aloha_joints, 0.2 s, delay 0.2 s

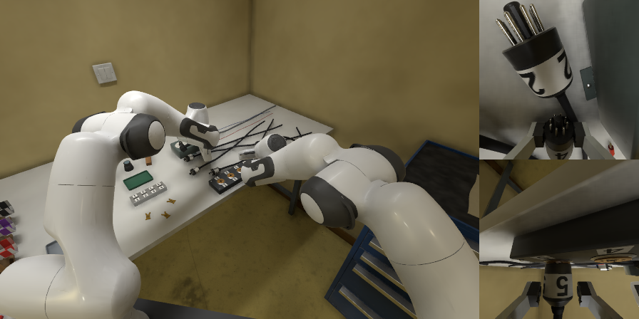R joints 45 52 -17 87 18 -2 0, 771 54 901, 67 26 -70, -36 93 0, 42. L joints -5 45 10 86 -15 41 -47, 801 332 861, 15 5 -99, 84 51 15, 31. Camera -79 13 1528, 78 12 -61, 15 -99 0
[-0.094, 0.784, 0.171, 1.506, -0.261, 0.723, -0.825, 0.39, 0.793, 0.906, -0.289, 1.518, 0.319, -0.030, 0.007, 0.53]

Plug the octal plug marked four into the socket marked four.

[-0.117, 0.717, 0.203, 1.540, -0.227, 0.743, -0.838, 0.00, 0.810, 0.794, -0.283, 1.648, 0.319, -0.050, -0.007, 0.53]
